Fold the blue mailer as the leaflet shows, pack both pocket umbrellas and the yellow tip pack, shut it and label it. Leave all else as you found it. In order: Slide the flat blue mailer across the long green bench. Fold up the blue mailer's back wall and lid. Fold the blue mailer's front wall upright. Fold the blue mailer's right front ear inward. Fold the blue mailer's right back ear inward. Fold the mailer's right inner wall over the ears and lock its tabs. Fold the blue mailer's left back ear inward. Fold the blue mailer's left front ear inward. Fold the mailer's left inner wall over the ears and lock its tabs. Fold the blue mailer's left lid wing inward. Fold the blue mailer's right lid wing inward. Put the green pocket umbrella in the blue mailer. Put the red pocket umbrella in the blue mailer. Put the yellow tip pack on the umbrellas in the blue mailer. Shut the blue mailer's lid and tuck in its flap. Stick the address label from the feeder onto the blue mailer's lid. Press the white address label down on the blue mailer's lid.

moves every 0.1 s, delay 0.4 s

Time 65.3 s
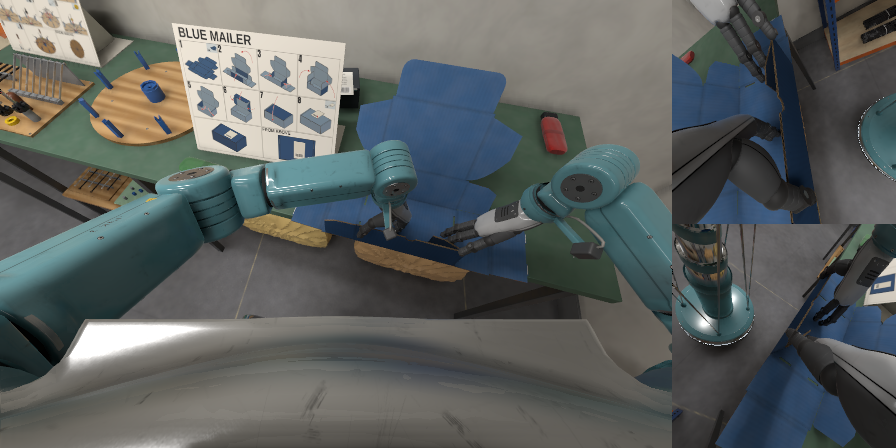C563 R583622298546587482420549534029t556604574i526644597m504653602e617584243 L521632313455589494415456471096t522493624i522384620m502375622e451577297 E500563

R530517482509510512500e488503446
R532517483510510510500
R539517495511510508500i499499501
R546517510512509505500
R547516523511506503500
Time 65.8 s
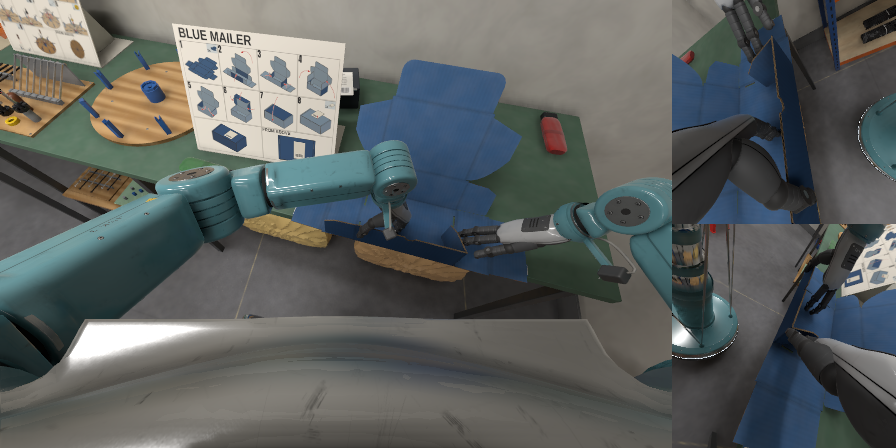C563 R593628294526595483419531550030t556604574i527645595m504653602e620581225 L521632313455589494415456471096t522493624i522384620m502375622e451577297 E500563

R543515531509504503500
R533513540506499502500
R524512547503495500500
R519510552501493499500
R514509551500493499500
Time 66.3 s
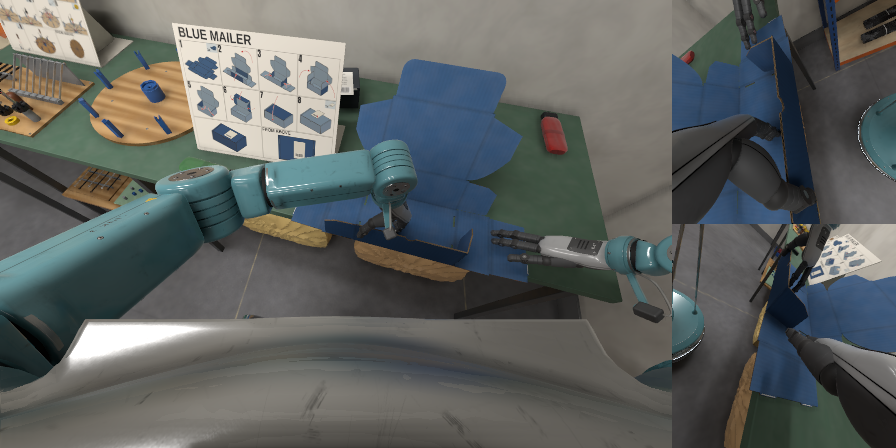C563 R615637296510599502426507566029t556604574i526644597m504653602e614584216 L521632313455589494415456471096t522493624i522384620m502375622e451577297 E500563

R497506543500492499500
R479505530501491499500
R474507506502494500500
R478507483504497501500
R484501470501500503500
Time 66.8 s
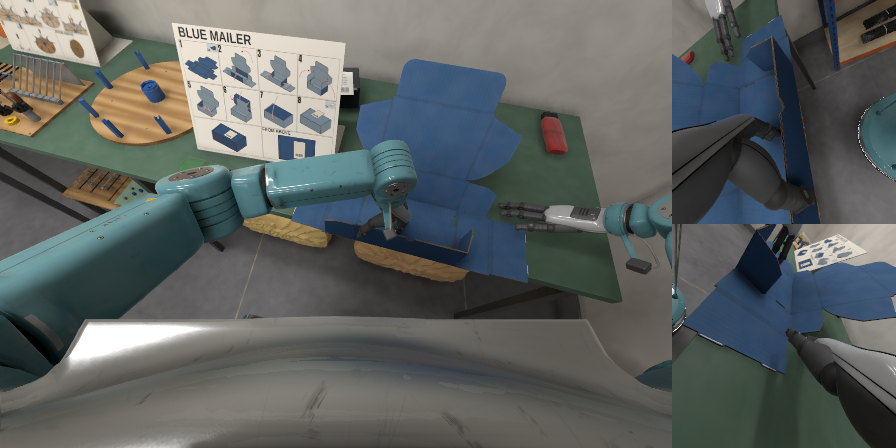C563 R626642318508599506420503560029t556604574i526644597m504653602e617585239 L521632313455589494415456471096t522493624i522384620m502375622e451577297 E500563

R487493468497502503500i501500500
R485487472493503502500
R479485475491504501500i502500499e502495479
R475483481487505500500
R472482487484506498500
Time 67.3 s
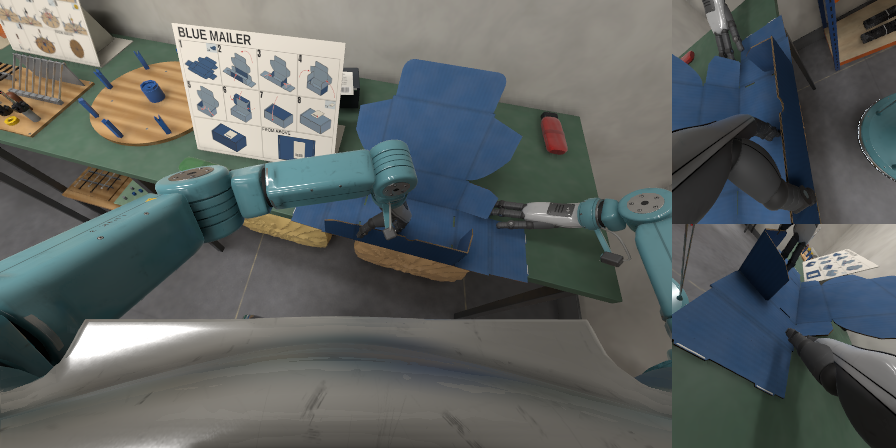C563 R615644319507599510416500554029t556604574i526643597m504653602e615587237 L521632313455589494415456471096t522493624i522384620m502375622e451577297 E500563

R470480495484508496500
R468481500485509495500i501502499
R468482507486508494500
R470484513486507493500
R472488521488504493500
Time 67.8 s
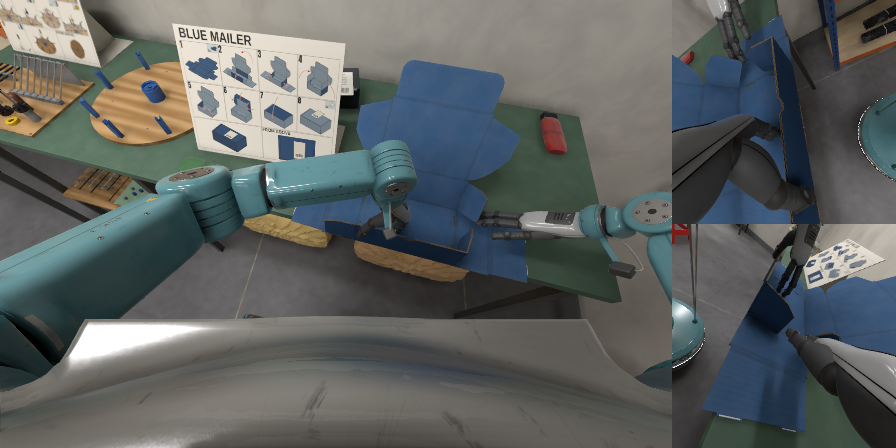C563 R603635306508599487421514560029t556604574i527642597m504653602e618583230 L521632313455589494415456472096t522493624i522384620m502375622e451577297 E500563

R475491525490500493500i499499501
R485495519494499495500
Rm500502498
R500501502m500502498
R502501498501500501500m500502498
